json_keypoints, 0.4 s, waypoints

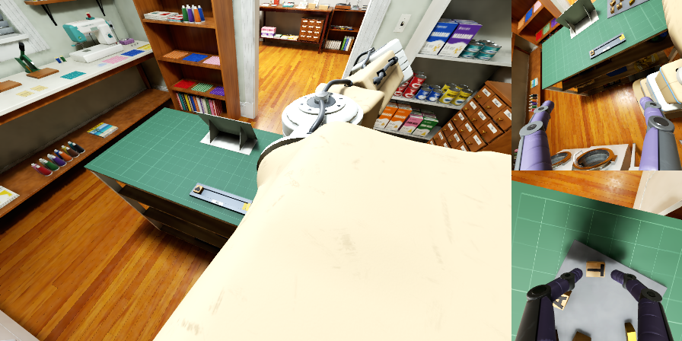R -67 -683 917, -24 -4 -97, -16 99 0, 43, tips 0 -30 146, 0 29 147. L 288 44 1252, 25 -58 -77, -88 19 -43, 126, tips 0 75 146, 0 -74 147. Base. Head -70 50. Camera 39 -75 1503, 22 -60 -77, -94 -34 0
{"right": {"points": [-38.6, -678.4, 1033.4, -62.5, -713.7, 917.0, -72.4, -652.0, 917.1], "thumb": [0.0, -29.7, 146.0], "index": [0.0, 29.4, 146.8]}, "left": {"points": [257.7, 114.4, 1344.2, 223.8, 58.2, 1219.9, 352.6, 30.6, 1283.2], "thumb": [0.0, 74.6, 146.0], "index": [0.0, -74.1, 146.5]}, "base": [0.0, 0.0, 0.000], "head": [-1.222, 0.873]}

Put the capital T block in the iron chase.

{"right": {"points": [-40.1, -679.2, 1015.1, -63.8, -714.8, 898.7, -74.2, -652.9, 898.8], "thumb": [0.0, -29.9, 146.0], "index": [0.0, 29.6, 146.8]}, "left": {"points": [257.4, 114.5, 1344.1, 223.7, 58.2, 1219.9, 352.4, 30.7, 1283.3]}, "base": [0.0, -0.1, 0.000]}
